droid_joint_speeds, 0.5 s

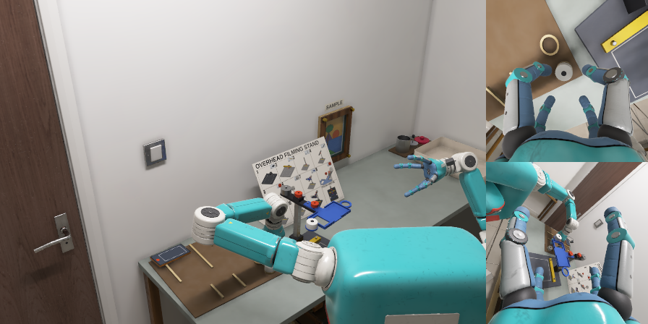R joints 54 33 -2 105 125 -80 58, 391 -106 405, -28 96 -7, 96 28 1, 126, tips 0 -73 123, 72 0 123, 0 72 123, -72 0 123. L joints 70 86 -71 125 -96 75 17, 403 352 104, 14 3 -99, 76 -64 9, 63, tips 0 38 123, 38 0 123, 0 -38 123, -39 0 123. Torso joints 365. Base. Camera -1064 450 1253, 88 0 -47, -1 -100 -3

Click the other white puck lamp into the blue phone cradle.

[0.00, 0.00, 0.00, 0.00, 0.00, 0.00, 0.00, 0.00, 0.000, 0.000, 0.000, 0.000, 0.000, 0.000, 0.000, 0.000, 0.000, 0.000, 0.000, 0.000, -0.11, -0.16, -0.07, -0.29, 0.13, 0.02, 0.03, 0.50, 0.000, 0.000, 0.000, 0.000, 0.000, 0.000, 0.000, 0.000, 0.000, 0.000, 0.000, 0.000, 0.000, 0.000, 0.000, 0.000]
